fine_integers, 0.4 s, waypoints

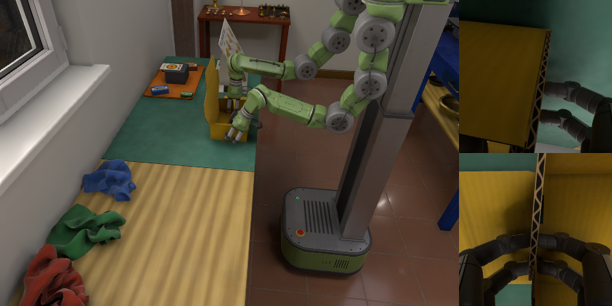R 538 -120 9, 5 0 -100, 0 100 0, 0, tips 18 -10 130, 18 6 130, -18 7 130, -18 -8 130. L 533 111 23, 47 -13 -88, 1 99 -14, 10, tips 19 15 127, 18 -11 127, -18 -13 126, -18 12 126. Base. Camera 420 1299 877, 7 -78 -62, -99 -11 2
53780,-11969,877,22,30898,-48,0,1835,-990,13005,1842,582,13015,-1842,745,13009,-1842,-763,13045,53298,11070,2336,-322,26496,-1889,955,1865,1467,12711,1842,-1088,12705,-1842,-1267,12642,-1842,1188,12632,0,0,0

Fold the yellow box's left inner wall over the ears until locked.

53761,-12045,839,29,30883,-43,0,1833,-770,12881,1842,287,12868,-1842,211,12772,-1842,-299,12820,53151,11208,387,87,26513,22,1786,1870,1774,12967,1842,-1620,12883,-1842,-1191,12445,-1842,1607,12943,2,-1,-1
